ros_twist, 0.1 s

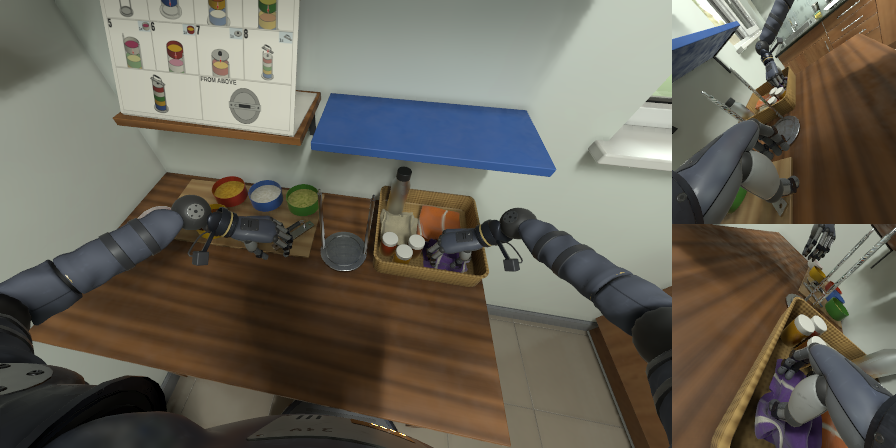R 546 -247 26, 0 0 -100, 7 100 0, 38, tips 15 20 124, 23 74 126, 7 73 126, -10 40 66, -21 39 59. L 458 218 113, 6 -17 -98, -29 94 -18, 40, tips 15 -20 125, 21 -75 125, 4 -75 125, -13 -75 122, -28 -77 109. Base. Head 8 52. Camera 125 11 698, 61 9 -79, 14 -99 0

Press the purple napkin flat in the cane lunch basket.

right_twist: {linear: {x: 0.000, y: 0.000, z: 0.000}, angular: {x: 0.00, y: 0.00, z: 0.00}}
right_gripper: {position: 0.038}
right_thumb: {thumb_x: 0.000, thumb_y: 0.000, thumb_z: 0.000}
right_index: {index_x: 0.000, index_y: 0.000, index_z: 0.000}
right_middle: {middle_x: 0.000, middle_y: 0.000, middle_z: 0.000}
right_ring: {ring_x: 0.000, ring_y: 0.000, ring_z: 0.000}
right_little: {little_x: 0.000, little_y: 0.000, little_z: 0.000}
left_twist: {linear: {x: 0.000, y: 0.000, z: 0.000}, angular: {x: 0.00, y: 0.00, z: 0.00}}
left_gripper: {position: 0.040}
left_thumb: {thumb_x: 0.000, thumb_y: 0.000, thumb_z: 0.000}
left_index: {index_x: 0.000, index_y: 0.000, index_z: 0.000}
left_middle: {middle_x: 0.000, middle_y: 0.000, middle_z: 0.000}
left_ring: {ring_x: 0.000, ring_y: 0.000, ring_z: 0.000}
left_little: {little_x: 0.000, little_y: 0.000, little_z: 0.000}
cmd_vel: {linear: {x: 0.000, y: 0.000}, angular: {z: 0.00}}
head: {pan: 0.00, tilt: 0.00}
